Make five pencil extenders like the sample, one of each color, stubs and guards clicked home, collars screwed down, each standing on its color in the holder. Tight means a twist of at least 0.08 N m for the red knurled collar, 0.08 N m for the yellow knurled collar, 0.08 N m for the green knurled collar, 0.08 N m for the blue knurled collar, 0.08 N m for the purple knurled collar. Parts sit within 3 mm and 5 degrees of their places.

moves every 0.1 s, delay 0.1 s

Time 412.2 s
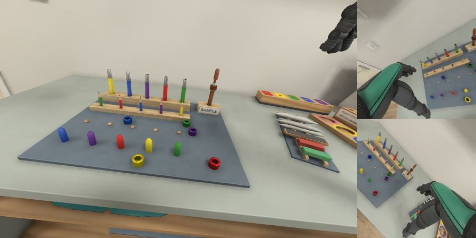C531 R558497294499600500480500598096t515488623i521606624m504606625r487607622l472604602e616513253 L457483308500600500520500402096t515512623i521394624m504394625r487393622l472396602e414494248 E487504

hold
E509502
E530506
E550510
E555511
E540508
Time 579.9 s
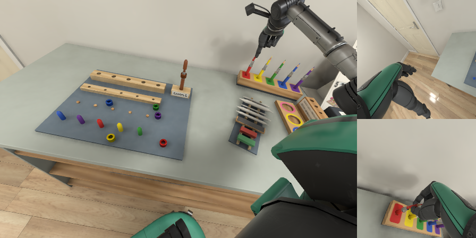C549 R595562407510599504548492587000t515539625i516557626m507545565r490542558l478541553e601534302 L384481273500600500575500434096t515512623i521394624m504394625r487393622l472396602e391494201 E468539

hold
hold
hold
R499496501
R500489501
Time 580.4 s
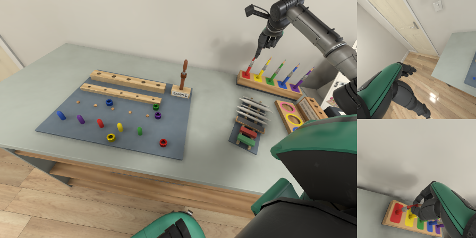C549 R595563407510599504548492587000t515539625i516557626m507545565r490542558l478541553e601534302 L384481273500600500575500434096t515512623i521394624m504394625r487393622l472396602e391494202 E468539

R501484503
R501484504
R500490503
hold
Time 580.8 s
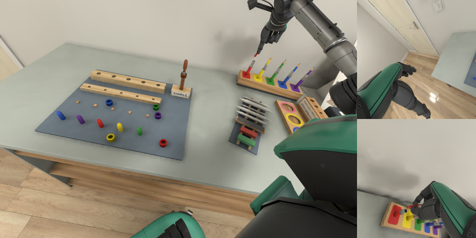C549 R595557408509599504548492588000t516539625i516557626m507545565r490542558l478541553e599534304 L384481273500600500575500434096t515512623i521394624m504394625r487393622l472396602e391494201 E468539

hold
hold
R499504499498500496500e498498503
R497508498495501492500e494499505
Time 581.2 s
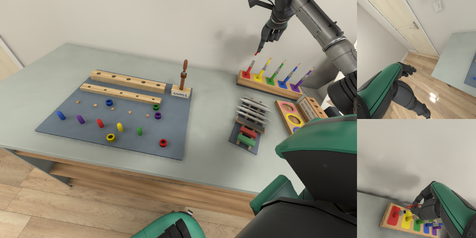C549 R595558408512599503548492588000t516539625i516557626m507545565r490542558l478541553e598534305 L384481273500600500575500434096t515512623i521394624m504394625r487393622l472396602e391494201 E468539

R496510497494501490500
R497510497494501490500
R499508498496500494500
R501505500498500498500
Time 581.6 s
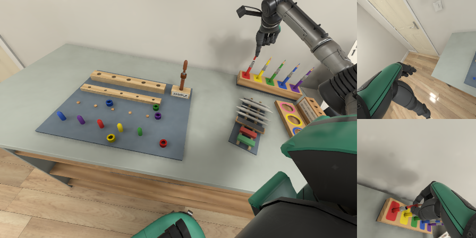C549 R594562407524597495548493588000t516539625i516557626m507545565r490542558l478541553e596535307 L384481273500600500575499434096t515512623i521394624m504394625r487393622l472396602e391494201 E468539

R502504500
R501504500
R501504500
R500503500
